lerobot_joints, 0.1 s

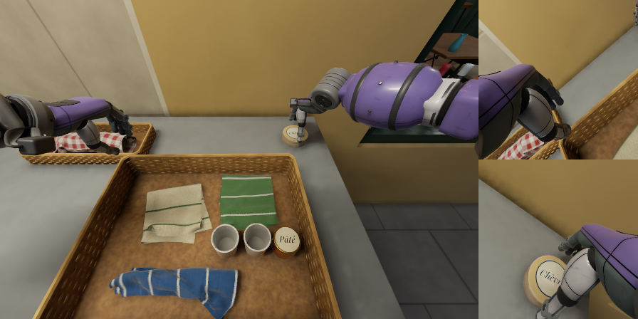R joints 117 37 -105 74 64 -47 52, 683 -198 60, 0 0 -100, 100 1 0, 96, tips 15 -12 123, 21 104 125, 4 106 125, -13 107 122. L joints 99 87 -68 136 55 -53 48, 473 261 194, 24 -5 -97, -95 20 -24, 34, tips 15 -23 124, 21 -71 126, 4 -71 126, -12 -72 122. Torso joints 389. Base. Head 0 49. Camera 178 0 466, 66 0 -75, 0 -100 0
{"right_j1.pos": 117.0, "right_j2.pos": 36.9, "right_j3.pos": -104.6, "right_j4.pos": 73.9, "right_j5.pos": 63.5, "right_j6.pos": -46.8, "right_j7.pos": 51.6, "right_grip.pos": 100, "right_thumb_x.pos": 15.4, "right_thumb_y.pos": -12.0, "right_thumb_z.pos": 122.7, "right_index_x.pos": 20.9, "right_index_y.pos": 104.4, "right_index_z.pos": 124.7, "right_middle_x.pos": 3.6, "right_middle_y.pos": 106.4, "right_middle_z.pos": 125.4, "right_ring_x.pos": -12.7, "right_ring_y.pos": 106.8, "right_ring_z.pos": 121.8, "left_j1.pos": 99.4, "left_j2.pos": 87.0, "left_j3.pos": -68.1, "left_j4.pos": 135.6, "left_j5.pos": 55.3, "left_j6.pos": -52.9, "left_j7.pos": 47.9, "left_grip.pos": 35, "left_thumb_x.pos": 15.1, "left_thumb_y.pos": -22.5, "left_thumb_z.pos": 124.4, "left_index_x.pos": 21.0, "left_index_y.pos": -71.0, "left_index_z.pos": 125.7, "left_middle_x.pos": 3.9, "left_middle_y.pos": -71.4, "left_middle_z.pos": 125.7, "left_ring_x.pos": -12.3, "left_ring_y.pos": -71.9, "left_ring_z.pos": 121.7, "t1.pos": 389.5, "forward.pos": 0.0, "left.pos": 0.0, "turn_left.pos": 0.0, "pan.pos": 0.0, "tilt.pos": 48.7}

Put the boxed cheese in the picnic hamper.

{"right_j1.pos": 115.9, "right_j2.pos": 36.6, "right_j3.pos": -104.6, "right_j4.pos": 73.1, "right_j5.pos": 62.8, "right_j6.pos": -45.9, "right_j7.pos": 51.9, "right_grip.pos": 100, "right_thumb_x.pos": 15.4, "right_thumb_y.pos": -12.1, "right_thumb_z.pos": 122.7, "right_index_x.pos": 20.9, "right_index_y.pos": 105.3, "right_index_z.pos": 124.4, "right_middle_x.pos": 3.7, "right_middle_y.pos": 106.6, "right_middle_z.pos": 125.4, "right_ring_x.pos": -12.6, "right_ring_y.pos": 107.3, "right_ring_z.pos": 121.7, "left_j1.pos": 99.4, "left_j2.pos": 87.0, "left_j3.pos": -68.1, "left_j4.pos": 135.6, "left_j5.pos": 55.3, "left_j6.pos": -52.8, "left_j7.pos": 47.8, "left_grip.pos": 35, "left_thumb_x.pos": 15.3, "left_thumb_y.pos": -23.2, "left_thumb_z.pos": 125.1, "left_index_x.pos": 21.0, "left_index_y.pos": -71.1, "left_index_z.pos": 125.6, "left_middle_x.pos": 4.0, "left_middle_y.pos": -71.5, "left_middle_z.pos": 125.7, "left_ring_x.pos": -12.2, "left_ring_y.pos": -71.9, "left_ring_z.pos": 121.7, "t1.pos": 389.4, "forward.pos": 0.0, "left.pos": 0.0, "turn_left.pos": 0.0, "pan.pos": 0.1, "tilt.pos": 48.7}
